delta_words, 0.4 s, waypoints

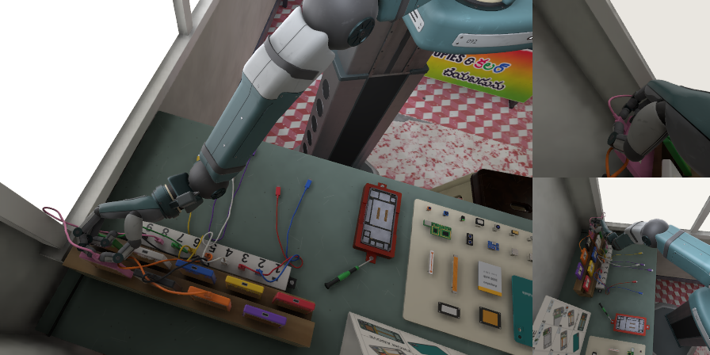R -243 582 126, -35 18 -92, -93 -13 33, 1, tips 19 35 106, 19 58 107, 7 44 69. Base. Camera 1599, 7 89 45, 100 -7 0

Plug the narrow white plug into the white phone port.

R right 1 away 2 tipaway 0 open 7t498495501i499506500m500499505 B500500500
